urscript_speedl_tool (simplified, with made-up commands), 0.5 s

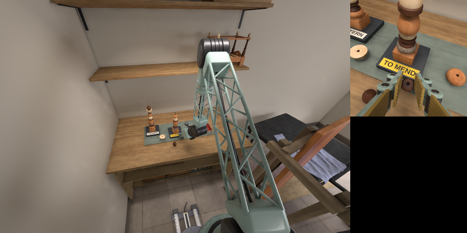R 65 850 779, -30 76 57, 89 1 45, 28. Base. Camera 934, 0 63 78, 100 0 0

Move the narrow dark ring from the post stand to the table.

speedl(in_tool([-0.078, -0.003, -0.021, -0.33, 0.00, 0.39]), a=5)
rq_move(222)
set_base([0.000, 0.000, 0.000])
